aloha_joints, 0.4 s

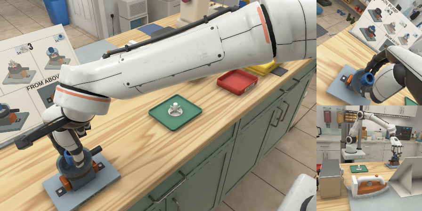R joints -38 19 93 -48 52 49, 624 356 126, -1 1 -100, 100 -8 -1, 44, tips 21 34 176, 33 99 178, 8 99 178, -14 57 94, -30 55 85. Torso joints 491. Base. Camera 177 494 617, 54 -55 -64, -72 -69 -2
[-0.670, 0.332, 1.615, -0.839, 0.912, 0.853, 0.32, 0.021, 0.034, 0.176, 0.033, 0.099, 0.178, 0.008, 0.099, 0.178, -0.014, 0.057, 0.094, -0.030, 0.055, 0.085, 0.491, 0.000, 0.000, 0.000]

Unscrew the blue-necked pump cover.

[-0.761, 0.552, 1.294, -1.135, 1.568, 1.226, 0.32, 0.021, 0.034, 0.176, 0.033, 0.099, 0.178, 0.008, 0.098, 0.178, -0.014, 0.057, 0.093, -0.029, 0.055, 0.084, 0.491, 0.000, 0.000, 0.000]
